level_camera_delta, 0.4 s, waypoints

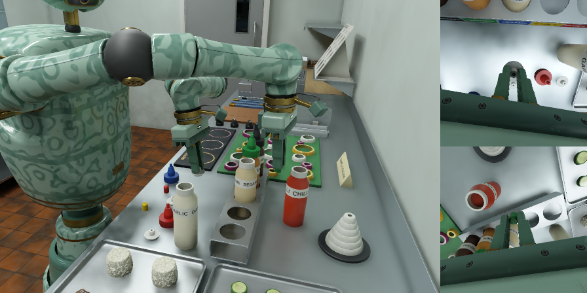R 139 315 656, 7 100 -3, -43 0 -90, 15. L -50 385 763, 17 98 -9, -43 -1 -90, 13. Base. Camera 1387, 1 39 92, 100 -2 0

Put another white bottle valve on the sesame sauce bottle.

R494471514500493500492 L482478537500500500496 B500500500
